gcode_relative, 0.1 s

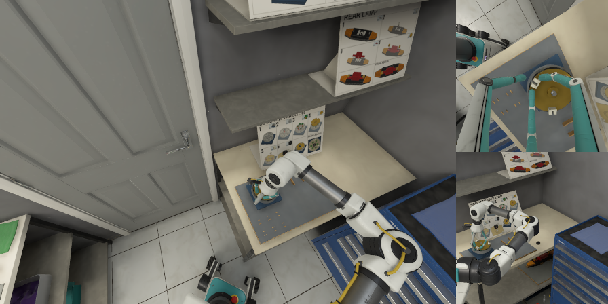R 532 6 94, 4 12 -99, 96 -27 0, 34, tips 0 -22 199, 20 12 199, -21 12 199. Base. Camera 185 22 919, 53 23 -82, 39 -92 0

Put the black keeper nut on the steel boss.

G91 G1 X4.2 Y-7.1 Z7.0 A-0.4 B-0.2 C-0.5 S40.1
